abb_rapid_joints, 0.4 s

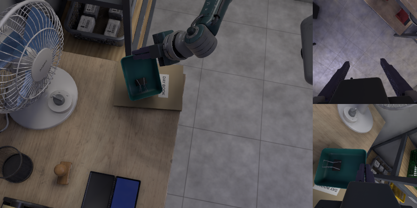R joints 5 33 -31 101 -11 -89 42, 336 -344 142, 36 -57 -74, -25 -82 52, 2. L joints 47 67 -54 109 74 -90 37, 305 298 244, 0 0 -100, 0 -100 0, 80. Torso joints 775. Camera 582 27 897, -25 -27 -93, -82 57 6
T_ROB_R: MoveAbsJ [5.4,33.4,-31.5,101.3,-11.2,-88.6,42.0], vmax, fine, tool0;
T_ROB_R: g_MoveTo 1.9;
T_ROB_L: MoveAbsJ [46.7,66.7,-54.1,108.8,73.6,-90.5,36.9], vmax, fine, tool0;
T_ROB_L: g_MoveTo 80.0;
Set_torso [775.2];

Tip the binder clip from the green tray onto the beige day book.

T_ROB_R: MoveAbsJ [0.5,41.1,-36.1,103.6,-19.0,-86.8,38.2], vmax, fine, tool0;
T_ROB_R: g_MoveTo 0.0;
T_ROB_L: MoveAbsJ [46.7,66.7,-54.1,108.9,73.5,-90.5,36.9], vmax, fine, tool0;
